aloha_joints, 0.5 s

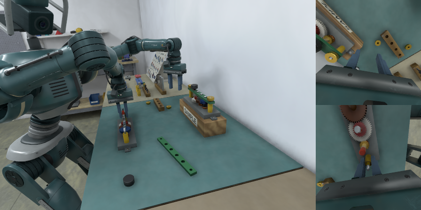R joints 107 -8 -106 103 -77 69 -5, 282 109 47, 0 0 -100, -93 -37 0, 17. L joints 108 46 -105 85 -78 89 -86, 519 272 127, 0 0 -100, -84 55 0, 48. Torso joints 348. Base. Camera 593 -595 384, -18 91 -37, 98 16 -8
[1.877, 0.805, -1.833, 1.491, -1.357, 1.554, -1.493, 0.43, 1.875, -0.140, -1.845, 1.805, -1.338, 1.206, -0.093, 0.15, 0.348, 0.000, 0.000, 0.000]

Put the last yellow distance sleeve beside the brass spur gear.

[1.839, 0.768, -1.846, 1.307, -1.415, 1.539, -1.638, 0.43, 1.893, -0.123, -1.813, 1.806, -1.309, 1.228, -0.108, 0.26, 0.348, 0.000, 0.000, 0.000]
